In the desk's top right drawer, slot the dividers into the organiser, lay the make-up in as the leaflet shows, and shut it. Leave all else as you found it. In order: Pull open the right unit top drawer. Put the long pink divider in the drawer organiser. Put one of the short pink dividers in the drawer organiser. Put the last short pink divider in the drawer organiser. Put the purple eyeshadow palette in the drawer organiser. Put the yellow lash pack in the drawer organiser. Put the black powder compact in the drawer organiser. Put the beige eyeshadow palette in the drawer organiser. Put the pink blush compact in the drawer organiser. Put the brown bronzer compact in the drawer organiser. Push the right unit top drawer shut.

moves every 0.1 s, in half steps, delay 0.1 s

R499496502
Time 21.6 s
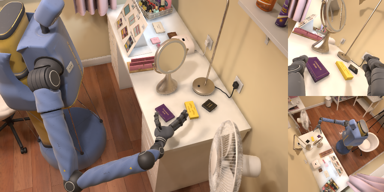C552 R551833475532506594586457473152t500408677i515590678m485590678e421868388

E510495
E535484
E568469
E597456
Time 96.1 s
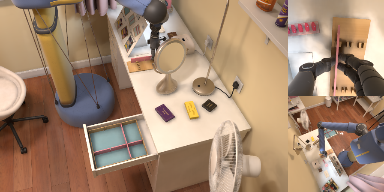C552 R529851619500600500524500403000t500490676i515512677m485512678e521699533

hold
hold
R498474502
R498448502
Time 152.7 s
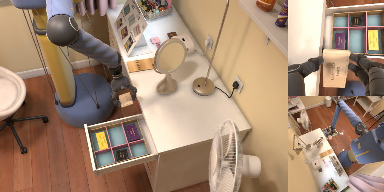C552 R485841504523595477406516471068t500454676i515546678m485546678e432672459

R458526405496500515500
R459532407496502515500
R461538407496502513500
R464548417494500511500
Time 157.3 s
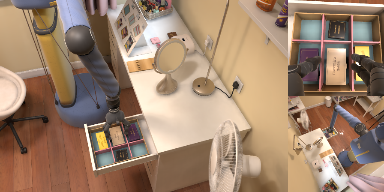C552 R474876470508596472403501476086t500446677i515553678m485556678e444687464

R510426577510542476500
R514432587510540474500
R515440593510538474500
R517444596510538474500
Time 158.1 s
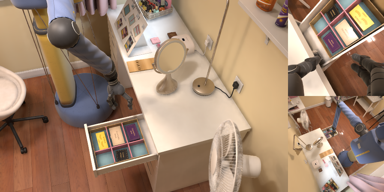C552 R481848505528594479413534536087t500444676i515554678m485555678e431675459

R529440591525536478500
R531438590527536479500
R534440588527536479500
R537442589527538481500
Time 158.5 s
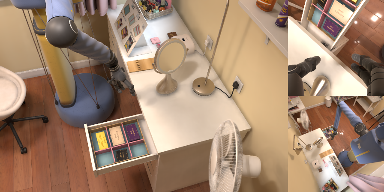C552 R487835525538591486433538564087t500444676i515554678m485555678e430674459

R537446591530538485500
R539448593530538487500
R539452591529536489500
R543454594529538489500e545520513
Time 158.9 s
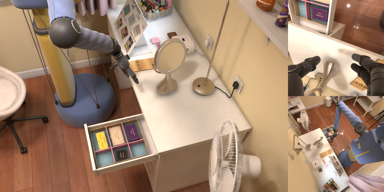C552 R496823544545589493459528587087t500444676i515554678m485555678e434676460

R545458594529538493500e555520515
R548460598532538497500e563524524
R546464596530536499500e567524526
R547468592529534503500e574524531
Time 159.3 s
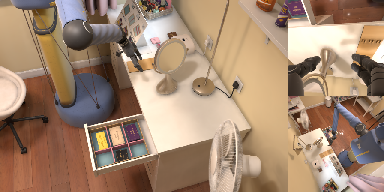C552 R506814565548587500487507599087t500444676i515554678m485555678e446681464

R549468593530532507500e581522538
R551472591530530509500e582514542
R553476593530530513500
R554478595531530519500
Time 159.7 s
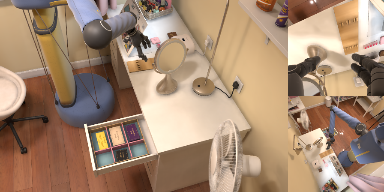C552 R517808585546589508512485598087t500444676i515554678m485555678e464687473

R552484599530528524500
R550492599529526528500
R547500602529524530500e569512554
R541510603527522532500e568514558
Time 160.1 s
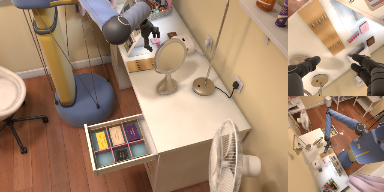C552 R528806606534592520536467588087t500444676i515554678m485555678e482690485

R532518600523520533500
R524528601522518535500
R518538600520516535500
R514544599520514533500e545544568
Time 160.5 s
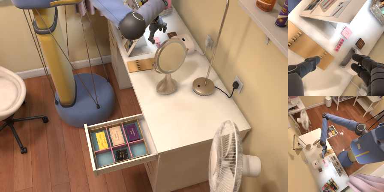C552 R535810628514593534558465574087t500444676i515554678m485555678e497696499

R509552596518514534500
R504558590516514536500
R499566585516516536500
R496572576514520534500e514568565
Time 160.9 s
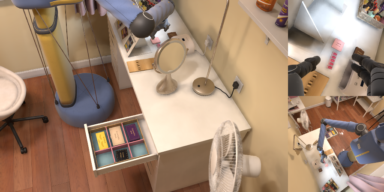C552 R538822650493589545574474563087t500444676i515554678m485555678e507707516

R495568559511522529500e507562554
R496556539507520521500e495550533
R495538519504514512500
R495518505501506504500
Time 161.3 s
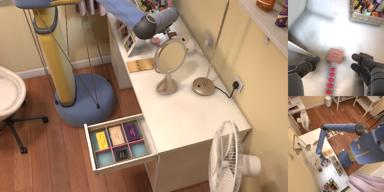C552 R537836663480582553586489549087t500444676i515554678m485555678e509720528

hold
hold
hold
hold
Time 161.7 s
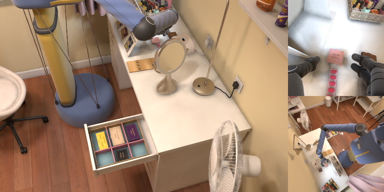C552 R537839664480582554588490547087t500444676i515554678m485555678e509722529

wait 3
R493516507500502500500t500501500i500499500
R490534514t500507500i500495500m500495500
R489546518t500504500i500497500m500497500
R491546518t500506500i500495500m500495500
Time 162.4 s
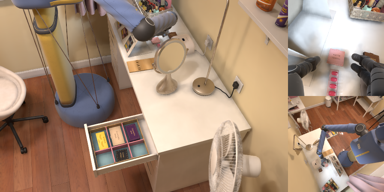C552 R535843665480581554588491546085t500446677i515553678m485554678e508725531

R492542511t500499500i500499500m500498500
R495534505t500499500
R498526500i500501500e499510508
R498520500e499508508
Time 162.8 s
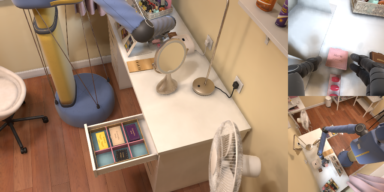C552 R534852667480581554588491546078t500449677i515550678m485551678e507730535

R498510502e499506504
Re498504502
hold
hold
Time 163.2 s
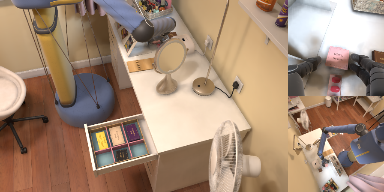C552 R534854668480581554588491546080t500448676i515550678m485551678e508731536

R498502500t500509500i500492500m500492500
R498500500t500512500i500488500m500488500
Rt500512500i500488500
Rt500505500i500495500m500490500
R494500501t500504500i500497500m500495500
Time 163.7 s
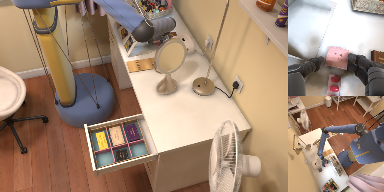C552 R535854668481582555588490546062t500458676i515540678m485545678e508731536

Ri500498500m500497500
R496496501500500500500t500512498i500491499m500491499
R500474498497496494500t500520495i500485497m500484497
R503446493494492487500t500522494i500485496m500481496
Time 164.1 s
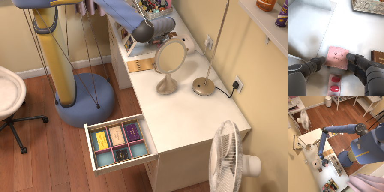C552 R535854667481582555588490546057t500461676i515536678m485544678e507731535

R511418480491488479500t500522494i500487497m500476495e517442469
R515404467486486474500m500473495e520426462
R517402457483486472500m500472495e516424463
R520404446479486471500e512424462
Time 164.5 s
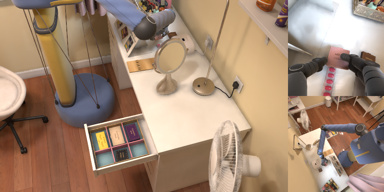C552 R537839663490587548582480554044t500466675i515520674m485547678e510719529

R518410436477488469500e508428462
R513416431475490470500e504432463
R505430420475490472500e496438460
R498440411474490474500e491442459
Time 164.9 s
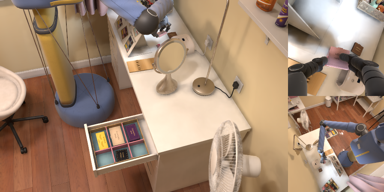C552 R541820649507594533571472564044t500466675i515518674m485547678e511704520

R487454405474492478500e483454458
R476470401474492480500e475466455
R467486398475494484500e468478452
R460498399478494487500e462484451
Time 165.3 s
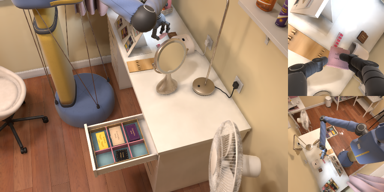C552 R540810627523596518562472574044t500466675i515518674m485547678e507694510

R456508400478494489500e460488452
R452516402479494493500
R450520403481494495500
R448520405481494495500
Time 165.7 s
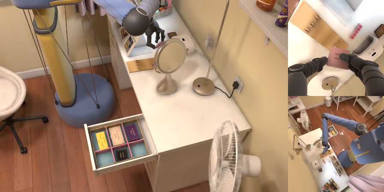C552 R531812605530595504556479580044t500466675i515518674m485547678e499691499

R449520407481494495500e447494450
R449522407481492497500e443492450
R449522409481492497500e439494449
R448522405481490497500e431490448
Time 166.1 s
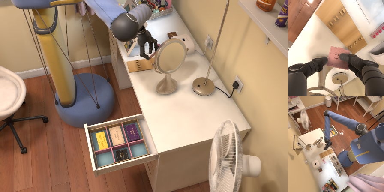C552 R521817584534594494551488585044t500466675i515518674m485547678e487690488

R449522407482490499500
R449522407482490501500
R451520409482488503500
R451522407482488503500
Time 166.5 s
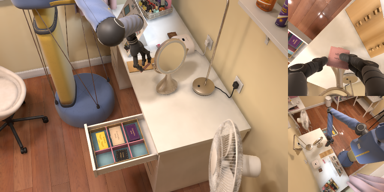C552 R510823562535592484544499590044t500466675i515518674m485547678e472688478

R451522407484488503500
R451522407485488505500
R452522404485486506500e421466460
R455522406487486506500e424464466
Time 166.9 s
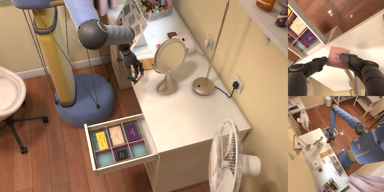C552 R500828541534591475535512593044t500466675i515518674m485547678e455684468

R455522406489486508500
R455522406491486509500
R454522404492486511500
R454522404492484513500
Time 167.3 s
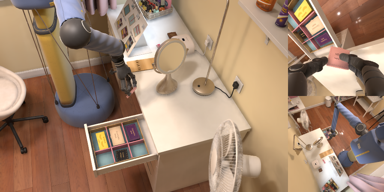C552 R490834520531590471524522594043t500466675i515518674m485547678e440677462

R457522406496484515500
R456524402498484514500t500518495m500471494
R458522401500484514500
R456520402502484514500
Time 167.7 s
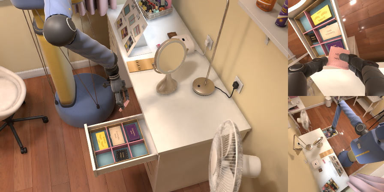C552 R481840498525592471510528596043t500466675i515518674m485547678e428671458

R458518403504484514500
R458518401506482515500
R460516401510482513500
R458516399514482510500
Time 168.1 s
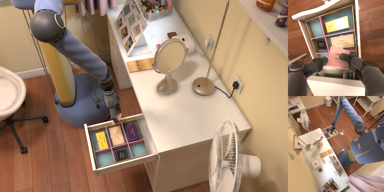C552 R472846476518595476494525597043t500466675i515518674m485547678e419665456

R458516399516480510500
R459518397516478510500
R462520401515478508500
R460524399515478506500
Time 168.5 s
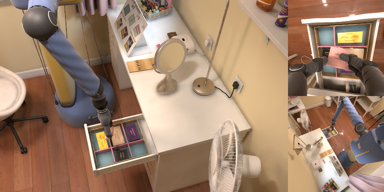C552 R464851454513599490478513597043t500466675i515518674m485547678e414661456

R463534409514476502500
R467544422510474500500
R477544447504478499500
R488538474500484498500
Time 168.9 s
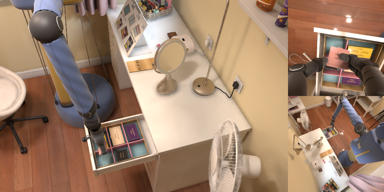C552 R456859434511599503460502591043t500466675i515518674m485547678e420667457

R495522493
hold
hold
hold
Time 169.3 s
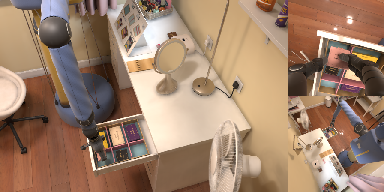C552 R454865430512599504453502588043t500466675i515518674m485547678e425673458

hold
hold
hold
R500496500
hold
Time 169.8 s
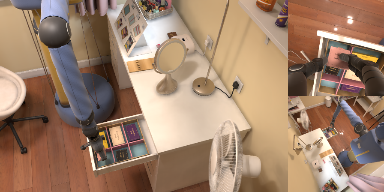C552 R454865430512599504453502588043t500466675i515518674m485547678e425673458

hold
R498496502
hold
R498506502
R496524503
R496538503
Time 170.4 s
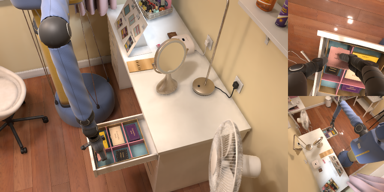C552 R454866430512599504453502588043t500466675i515518674m485547678e425673458

R496546503t500517496
R496544503e525562514
R496536503e518554513
R494526503
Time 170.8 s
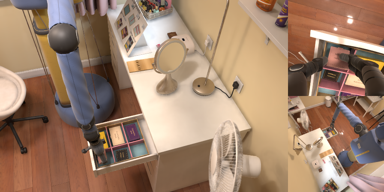C552 R454876431512599504453502588044t500466676i515518674m485547678e431683460

R499518504
R498508500
hold
hold
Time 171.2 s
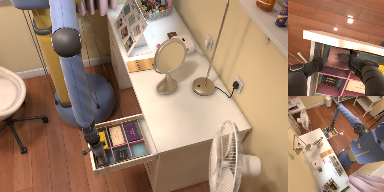C552 R454881431512599504453502588044t500466676i515518674m485547678e433688462

R498496502
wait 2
Rt500513497m500478496
Rt500504499m500492499
Rt500499500i500501500m500501500
Rt500498500i500502500m500502500
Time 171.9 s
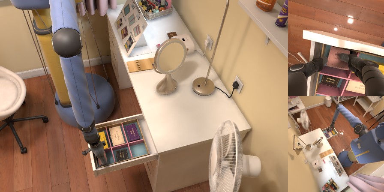C552 R454881431512599504453502588044t500465676i515518674m485547678e433688462

Rt500497500i500504500m500503500
Rt500496500i500505500m500504500
Rt500489500i500521503m500510500
Ri500522503m500511499
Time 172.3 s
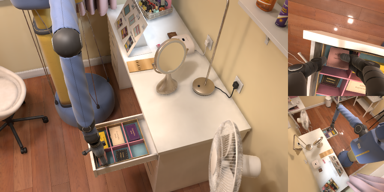C552 R454881431512599504453502588051t500462676i515521674m485549678e433688462

R498498502t500493500i500519503m500512499
Rt500498500m500511499
Ri500505501m500511500
Rm500511500
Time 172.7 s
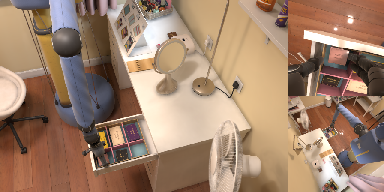C552 R454881430512599504454502589072t500453676i515543677m485554678e433688462

Rm500511500
Rt500498501m500511500
hold
Rm500510500
